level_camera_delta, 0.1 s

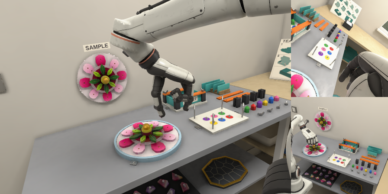R 72 262 563, 0 100 0, 94 0 33, 45, tips 21 21 175, 21 112 176, 9 62 105, -14 57 93, -30 55 84. Base. Camera 426, -4 34 94, 99 11 0

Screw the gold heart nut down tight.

done
